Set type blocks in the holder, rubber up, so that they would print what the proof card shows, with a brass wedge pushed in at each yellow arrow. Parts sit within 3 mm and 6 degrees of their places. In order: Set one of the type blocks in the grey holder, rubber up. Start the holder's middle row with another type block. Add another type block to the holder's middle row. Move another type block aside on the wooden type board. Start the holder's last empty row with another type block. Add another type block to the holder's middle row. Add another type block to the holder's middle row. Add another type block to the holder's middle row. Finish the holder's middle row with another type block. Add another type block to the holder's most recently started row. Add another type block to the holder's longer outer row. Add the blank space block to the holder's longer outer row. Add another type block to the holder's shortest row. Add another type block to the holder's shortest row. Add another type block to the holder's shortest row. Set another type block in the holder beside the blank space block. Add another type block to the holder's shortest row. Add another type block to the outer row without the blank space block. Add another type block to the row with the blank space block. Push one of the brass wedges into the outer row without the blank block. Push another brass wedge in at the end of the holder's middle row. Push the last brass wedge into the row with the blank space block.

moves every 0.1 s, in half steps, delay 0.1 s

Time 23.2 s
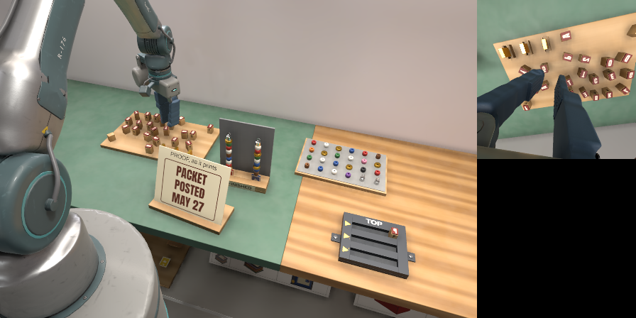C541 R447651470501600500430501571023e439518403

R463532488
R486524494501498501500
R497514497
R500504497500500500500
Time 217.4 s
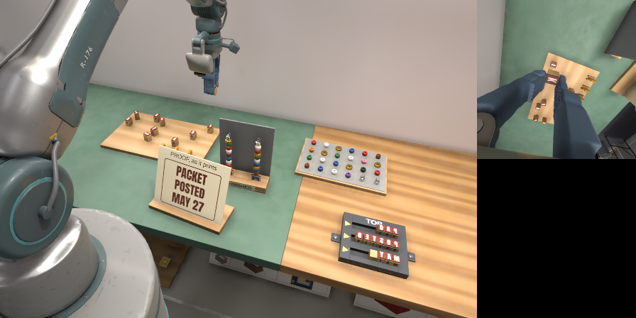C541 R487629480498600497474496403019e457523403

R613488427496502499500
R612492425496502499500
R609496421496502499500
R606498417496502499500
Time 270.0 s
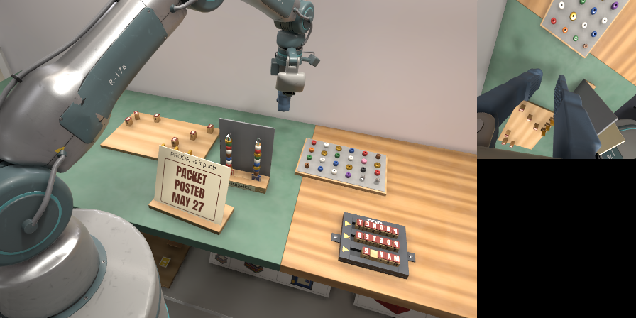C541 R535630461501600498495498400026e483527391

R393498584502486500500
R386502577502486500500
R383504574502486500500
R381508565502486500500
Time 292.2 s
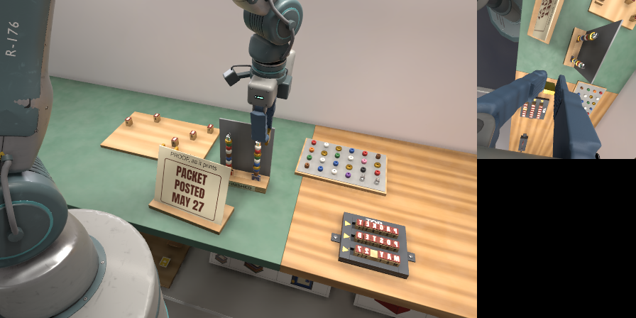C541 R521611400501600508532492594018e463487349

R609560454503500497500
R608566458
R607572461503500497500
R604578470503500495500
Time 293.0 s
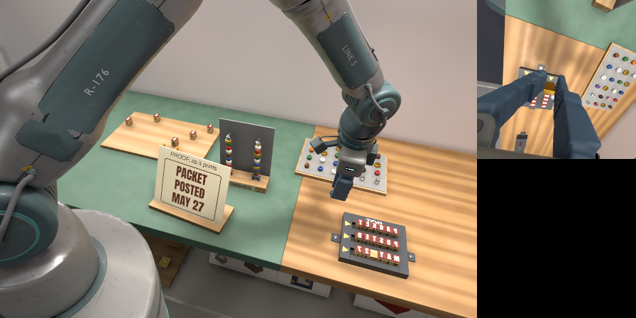C541 R565640386503599512531488594018e499511351

R539574504
R518554503
R504536501501500497500
R497516499
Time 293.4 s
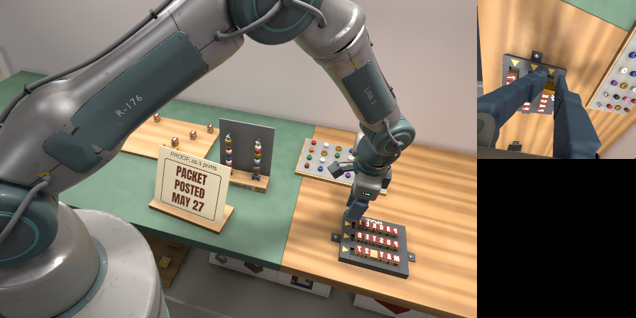C541 R575654386503599512531487594018e509524353

hold
hold
hold
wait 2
R497508499502500499500
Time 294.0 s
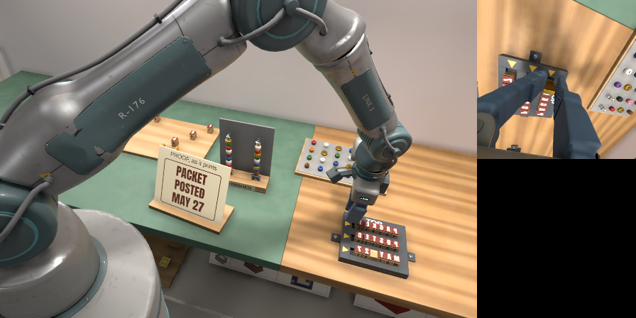C541 R575657386504599513531486594018e510525354

R498518501
R502522499
R504516499498500501500
R501510497
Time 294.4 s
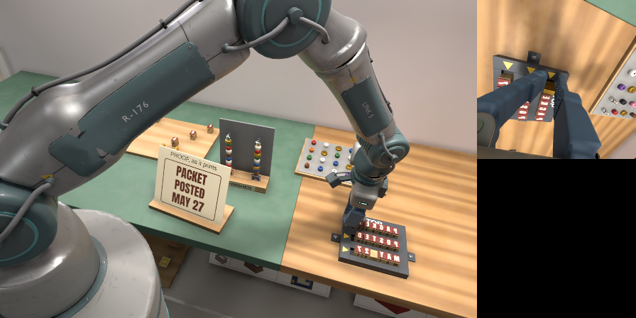C541 R575661387504599514531486594018e511528354

R499508498496500499500
R497504499492500501500
R497502499490500503500
R498504501489500504500
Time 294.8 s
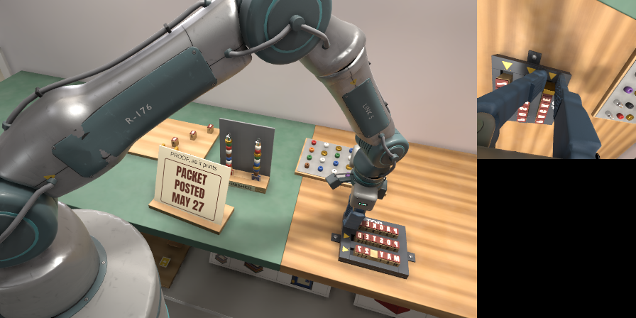C541 R576663386503600509531491595018e512530355

R500508500490500503500
R500510500494500502500
R499510498
hold
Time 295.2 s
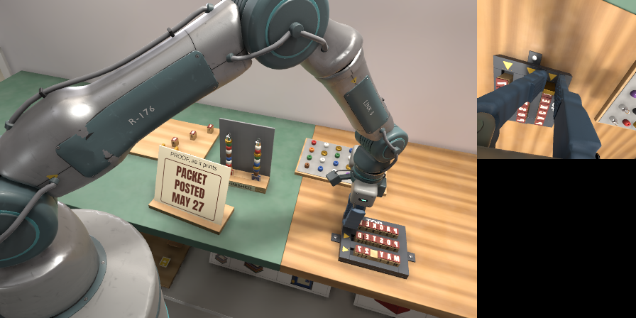C541 R576664387501600503532497595018e512533358

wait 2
R499500498500500500510
R497498499500500500504
R498498501
R498496501
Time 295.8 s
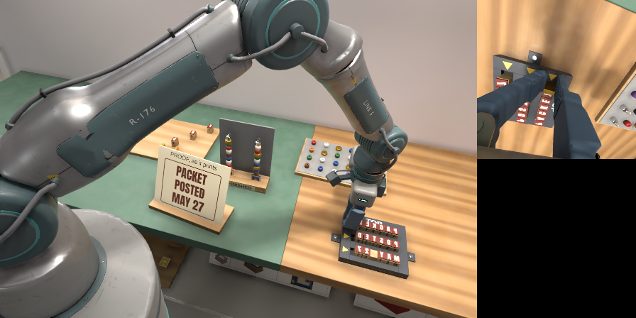C541 R576665387501600502532498595018e512533358

hold
hold
hold
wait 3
R497482499
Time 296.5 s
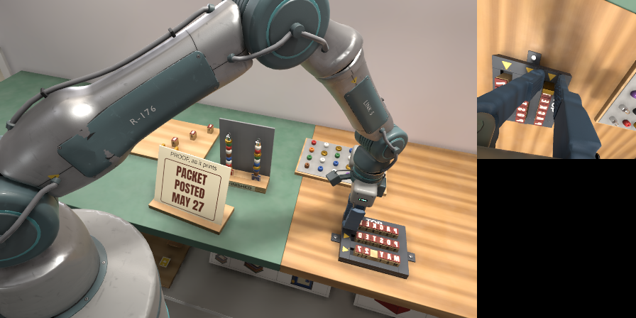C541 R576664387501600503532497595022e512533358

R499468498
R499462498
R497466497
R501474489
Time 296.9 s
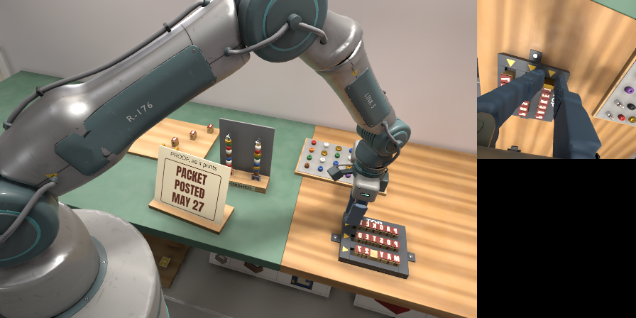C541 R576660387501600503532497595022e511530358

R504484482498500501500
R504496475496500501500
R505502477496500501500
R501508485
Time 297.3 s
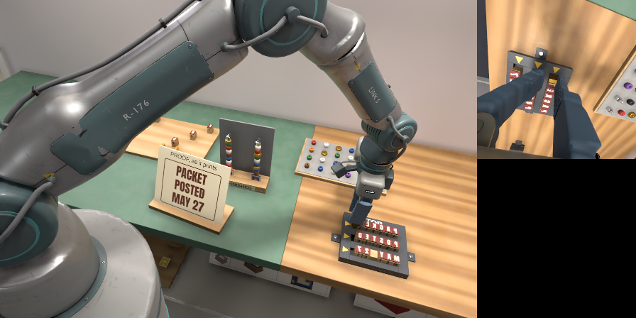C541 R577657384501600501532499595022e510528356

R500510494
R497512499
R497510499
R497510499
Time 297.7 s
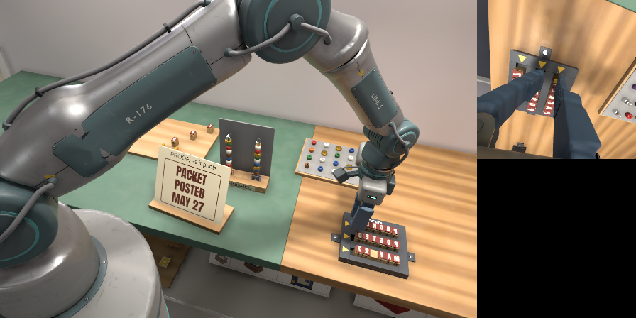C541 R577659382500600500532500595022e512530356

R497512499
R497514499
R497512497
R497512497
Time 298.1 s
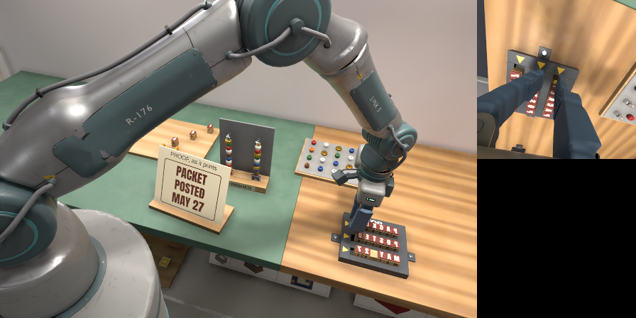C541 R577660383500600501532499595022e512531356

hold
hold
R497494499
R498478501
R496460518
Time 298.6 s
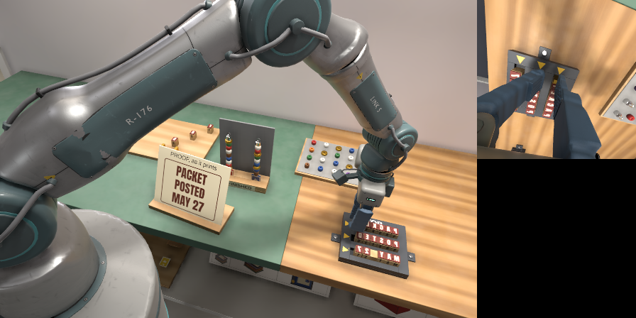C541 R577660382500600501532499595022e512531356

R490448541
R485446575
R478450598
R469454611
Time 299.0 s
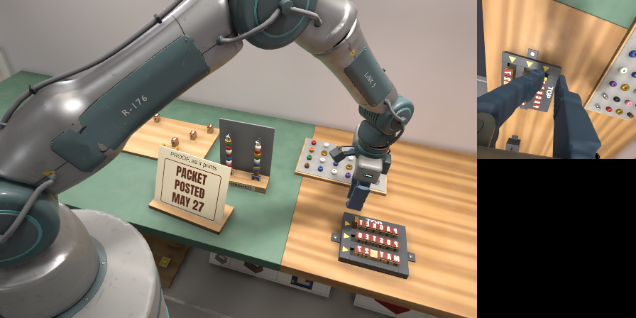C541 R576652391500600500532499595022e508527359

R462456614
R453458614
R445460613
R436462607501500502500
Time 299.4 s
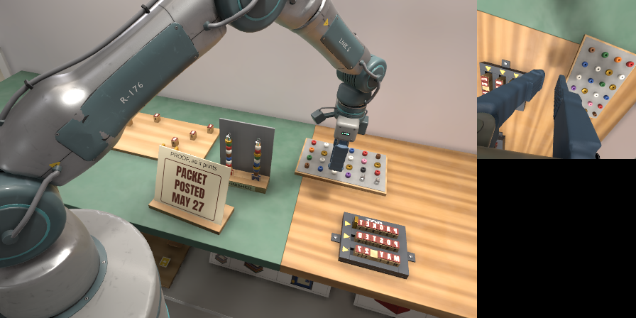C541 R567642418501600500532500595022e501527371

R428464602
R423468597
R413470592
R403472583
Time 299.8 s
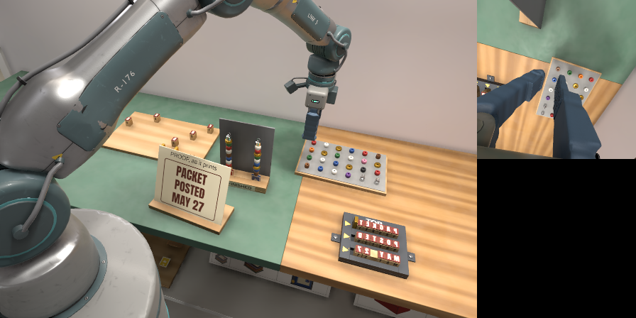C541 R552635440500600500532500595022e493526381

R396474574
R390480564
R384486555
R378492545
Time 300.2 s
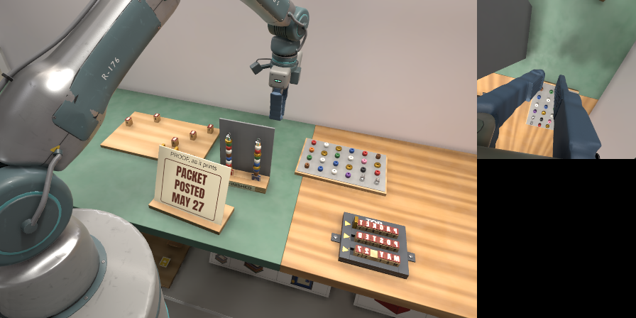C541 R531631456500600500532500595022e481522388

R374498533500500500500
R372506521
R369514512
R370520501
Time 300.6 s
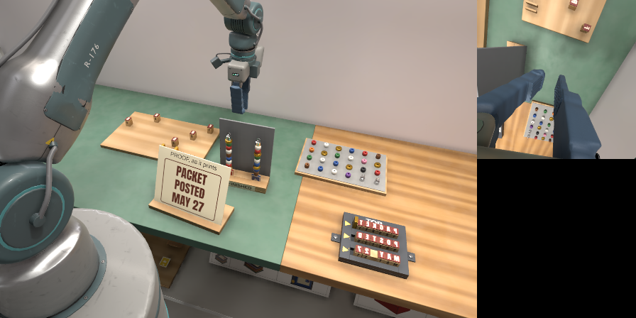C541 R504632463501600500532500595022e468516392

R373526492
R376534482
R379544477
R387550472
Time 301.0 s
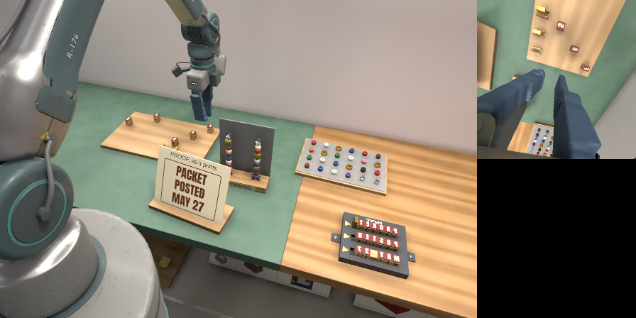C541 R478639461501600500532500595022e455511393

R397556469
R421556471
R444554476
R470542485
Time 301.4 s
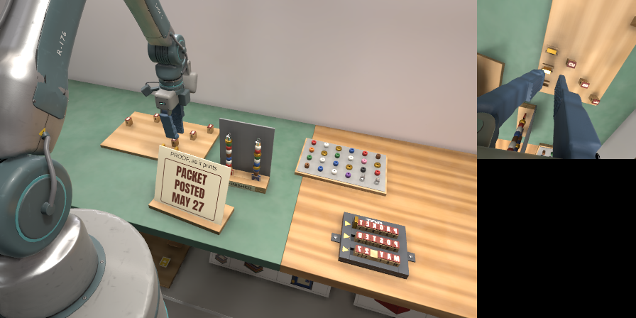C541 R459651456501600500532500595022e446512397

R487528494
R499512496
hold
hold
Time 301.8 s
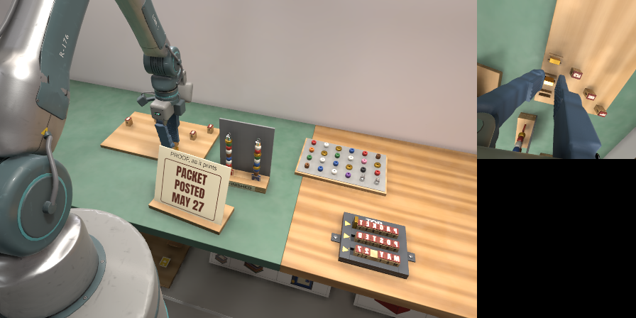C541 R456657454500600500532500595022e445515400

hold
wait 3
R499506498
R499514498500502500500
R499520498
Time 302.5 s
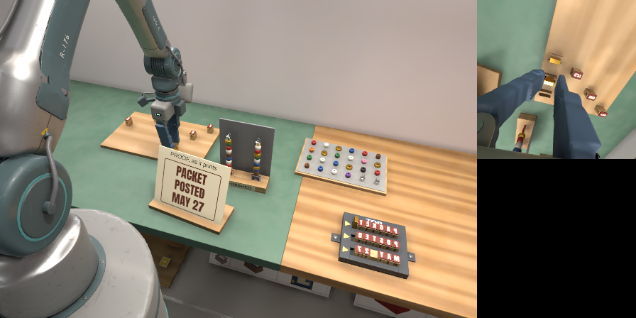C541 R456657454500600500532500595022e445515400

R499522496
R498522494
R498520494
R499514496
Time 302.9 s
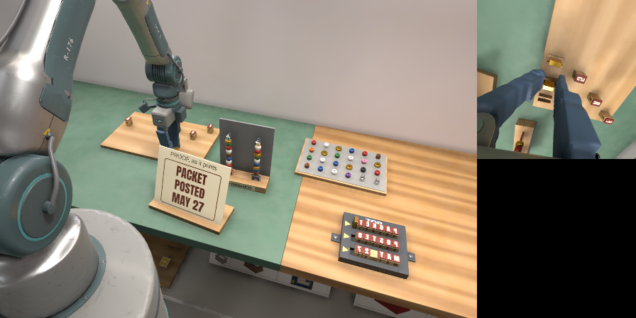C541 R456663454500600500532500595022e446518402

R499508498
R499502498
hold
hold
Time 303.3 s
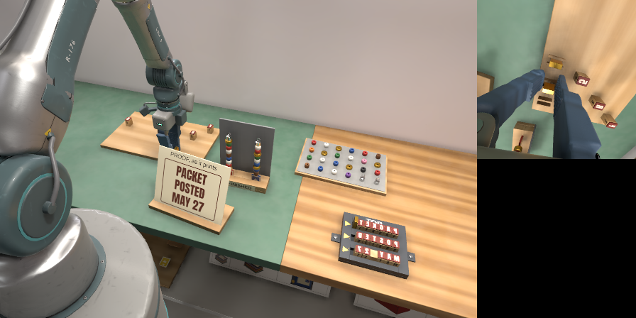C541 R457665454500600500532500595022e446520403

R499498498500500500492
hold
hold
hold
hold
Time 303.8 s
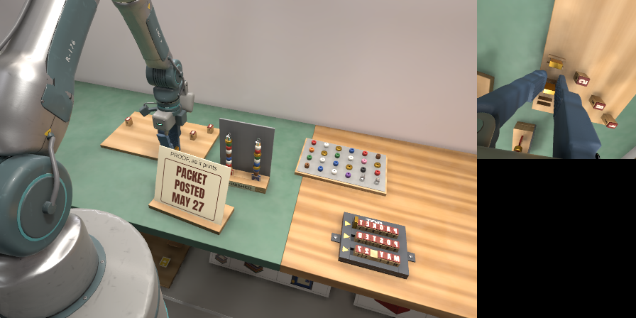C541 R457665454500600500532500595018e446520403

hold
R499478498
R499456498
R499426496
R501402491
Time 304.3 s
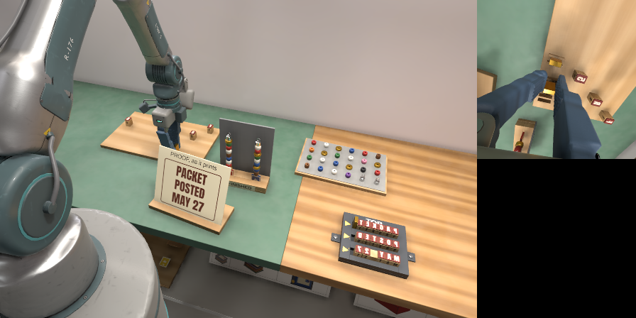C541 R457662454500600500532500595018e446517401

R507382478502500499500
R517376463
R527380449
R536388437499500498500
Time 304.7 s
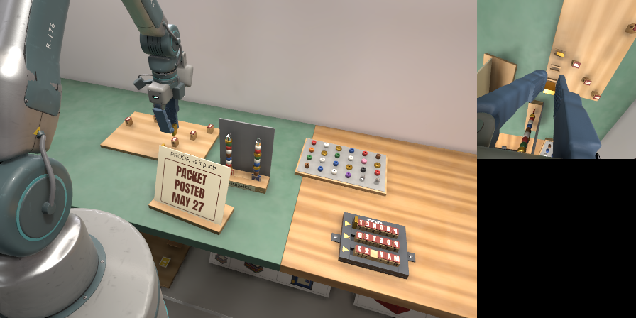C541 R458638450500600502532498595018e444502387

R546400425501500497500
R556410417
R569428411502500499500
R578444406502500499500
